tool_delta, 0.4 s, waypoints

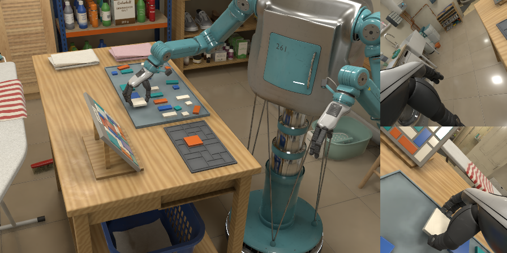R -184 897 1598, 0 100 0, -93 0 -37, 52, tips 15 13 124, 21 80 125, 4 80 125. L 434 776 1140, 1 100 2, 62 -3 78, 96, tips 15 12 123, 21 -106 124, 4 -106 125. Base. Camera 1782, 2 54 84, 100 -3 0

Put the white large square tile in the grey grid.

R563509476500500500485t500510499i500494499m500495499 L500500500 B500500500
